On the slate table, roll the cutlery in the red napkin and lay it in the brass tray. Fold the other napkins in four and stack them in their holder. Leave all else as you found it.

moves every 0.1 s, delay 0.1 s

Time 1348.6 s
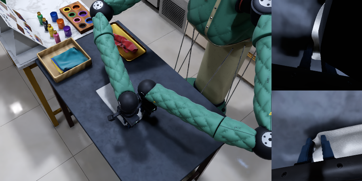C554 R492777396497600504436495577021e460697514 L512777412496600504436494577021e616699340

L499501503501500500496
R499501503501500501500 Le497500500
R498501504502500501496e503499493 L499501504501500501492
hold
R498501504501500501492 L500501503
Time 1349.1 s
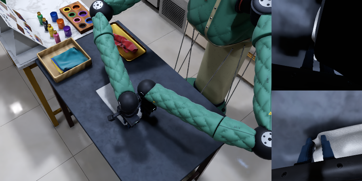C554 R491777396496600505436494577017e460696513 L512777413496600505436493576014e616698340

R498501504 L500501503501501501500
R498501503501500501500
L500501503
R498501503
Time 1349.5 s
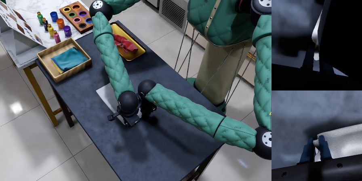C554 R491777396496600505436493576014e460695513 L511777413495600506437492577013e616698340

R498501503501500501500
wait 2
R498501504 L500500502500500500503
R498501504500501500495 L501499502500500500509
R498501504 L502497501499500499500
R498501504500500500493 L503496499499500499506
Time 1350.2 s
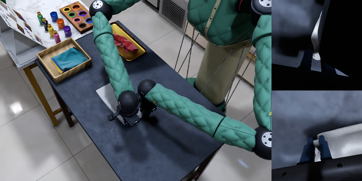C554 R491777397496600505436494577012e460696514 L511776413495600506437493577022e616698340

R498500504500500500494 L502495499499500499500
R498500504500500500495 L503495498499500499506
R498499504500500501495 L502496500498500499500
R498499503500500501495 L501497500498500499506
